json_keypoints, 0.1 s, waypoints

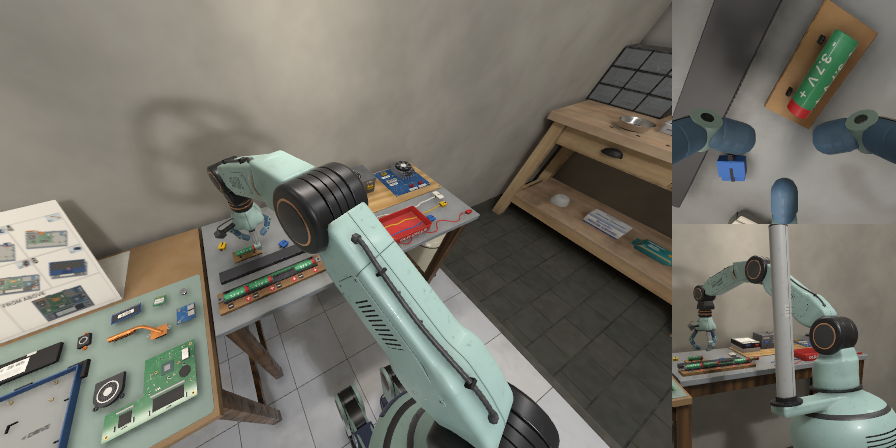R 573 232 54, 0 -1 -100, 100 5 -1, 40, tips 0 -28 133, 24 14 133, -24 14 133. Camera 50 178 625, 62 -27 -73, -40 -92 0
{"arm": {"points": [573.6, 233.0, 174.1, 543.2, 230.7, 54.3, 602.8, 233.7, 54.0], "thumb": [0.0, -27.8, 132.7], "index": [24.3, 13.8, 132.5], "middle": [-24.1, 14.1, 132.8]}}

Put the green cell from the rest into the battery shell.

{"arm": {"points": [582.6, 263.9, 174.9, 552.5, 261.1, 55.0, 612.2, 264.7, 54.9], "thumb": [0.0, -27.9, 132.7], "index": [24.4, 13.8, 132.4], "middle": [-24.7, 14.1, 132.8]}}
